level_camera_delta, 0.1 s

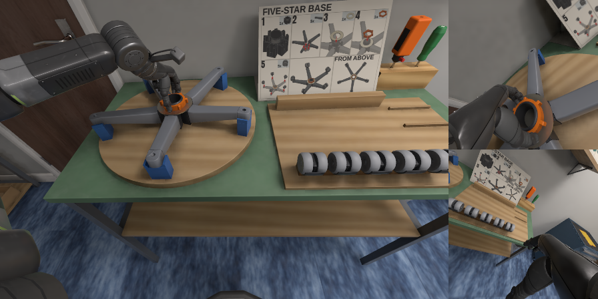R 426 177 12, 0 100 0, 37 -1 93, 96, tips 15 -12 123, 21 106 124, 4 106 125, -13 107 122, -28 104 102. L -185 335 520, 0 100 0, -13 0 -99, 68, tips 18 -4 125, 22 -88 125, 6 -87 125, -10 -40 63, -21 -39 57. Base. Head 22 39. Camera 431, -5 74 67, 100 7 0

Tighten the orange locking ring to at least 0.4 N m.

R500500500 L502499500500523500484t499458492i500523498m500520496r500500497l501499497 B500500500
